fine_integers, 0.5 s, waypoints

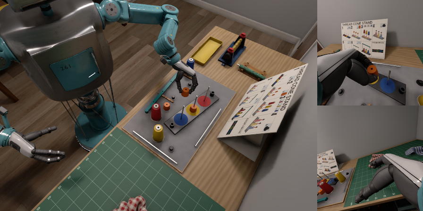R 448 -205 209, 10 86 -50, 99 -12 0, 96, tips 15 -12 123, 21 106 124, 4 106 125. L 524 345 172, 43 -34 -84, -61 -79 1, 25, tips 15 -28 124, 21 -68 125, 4 -69 125. Base. Camera 878 -73 860, -44 33 -84, 59 81 1
44768,-20475,20910,-16980,-14986,-9737,9600,1503,-1203,12307,2121,10563,12425,405,10633,12533,52380,34476,17242,26887,-9184,7966,2538,1510,-2800,12372,2072,-6776,12509,435,-6900,12491,0,0,0

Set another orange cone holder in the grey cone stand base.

44795,-20512,20894,-16972,-14991,-9751,9600,1500,-1198,12309,2123,10560,12426,403,10630,12534,56913,29947,17682,27696,-7710,8207,1069,1813,-5100,11573,2072,-5076,12009,436,-6100,12191,-18,52,0
